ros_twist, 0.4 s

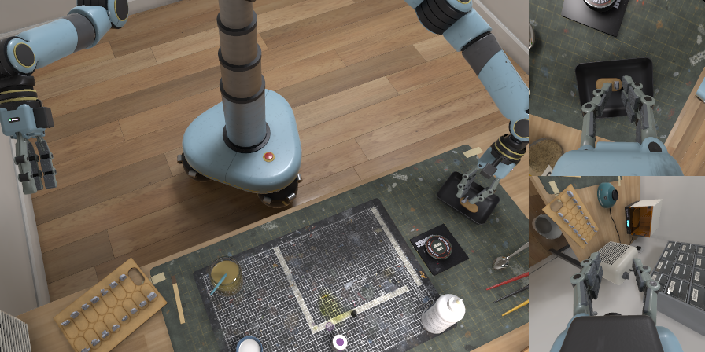R 776 -37 1075, 68 44 -59, 49 32 81, 52. L 313 761 781, 36 -18 -91, -44 -90 0, 18. Camera 991 505 1788, -47 -20 -86, -37 93 -2

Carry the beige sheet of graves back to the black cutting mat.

right_twist: {linear: {x: 0.000, y: 0.000, z: 0.000}, angular: {x: 0.00, y: 0.00, z: 0.00}}
right_gripper: {position: 0.052}
left_twist: {linear: {x: 0.015, y: -0.019, z: 0.073}, angular: {x: -0.04, y: 0.00, z: 0.03}}
left_gripper: {position: 0.021}
